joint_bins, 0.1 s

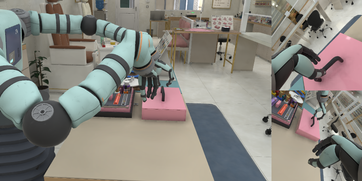R joints 47 52 -21 106 99 -95 28, 519 -201 182, 0 0 -100, 71 71 0, 19, tips 13 24 105, 18 55 105, 3 55 105. L joints 89 36 -85 63 86 -54 55, 673 88 118, 0 0 -100, -96 26 0, 25, tips 13 -21 104, 18 -57 105, 4 -58 105. Torso joints 260. Base. Camera 331 -881 466, 20 91 -35, 98 -21 2

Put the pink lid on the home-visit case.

128 128 128 128 128 128 128 61 128 128 128 128 128 128 128 128 128 128 129 128 129 128 128 129 77 128 128 128 128 128 128 128 128 128 128 128 128 128
